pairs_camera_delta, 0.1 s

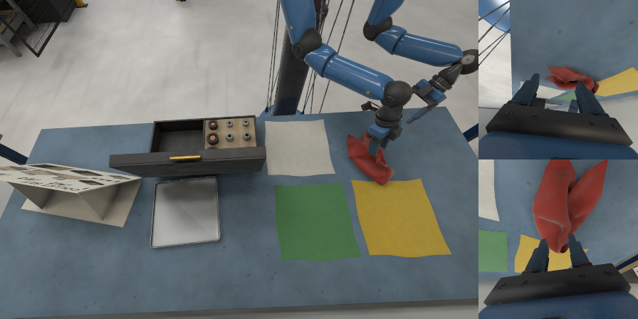R 496 -41 776, 25 63 73, 82 -53 18, 40. L 630 -178 839, -50 62 61, 36 78 -51, 71. Base. Camera 788, -4 -46 -89

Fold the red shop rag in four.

R: position x=-11 y=-13 z=+6 rotation rx=-0.5 ry=-5.7 rz=-6.6 | L: position x=-5 y=+2 z=-2 rotation rx=+0.9 ry=+4.8 rz=-0.3 grip=-4 | base forward=+0 left=+0 turn_left=+0.0
